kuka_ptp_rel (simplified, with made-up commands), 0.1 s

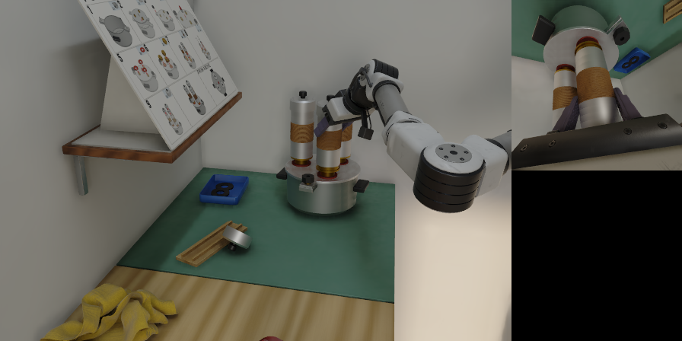R joints -59 83 80 130 112 63 147, 729 -129 231, 55 -46 -70, 64 77 0, 59. Torso joints 670. Base. Camera 466 1092 633, 33 -86 -38, -94 -35 -1

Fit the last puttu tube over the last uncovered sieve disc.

PTP_REL {A1 0.02, A2 -0.50, A3 -0.01, A4 0.02, A5 0.29, A6 0.28, A7 0.18}
GRIP(49.2)
SET_torso({t1 -0.9})
